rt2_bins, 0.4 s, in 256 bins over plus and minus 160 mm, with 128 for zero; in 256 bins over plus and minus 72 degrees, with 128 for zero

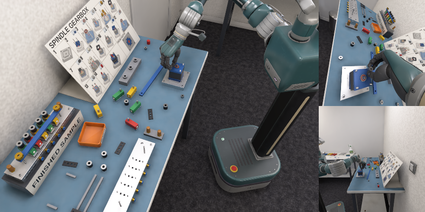R 514 -139 107, 0 1 -100, 88 47 0, 8, tips 15 36 124, 24 59 125, 6 58 124, -10 42 58, -22 41 52. Base. Camera 713 699 915, -11 -60 -79, -99 17 0

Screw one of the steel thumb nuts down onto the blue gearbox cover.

0 129 128 127 128 129 128 255 128 131 127 128 127 128 128 126 127 127 129 127 128 128 128 128 128 128
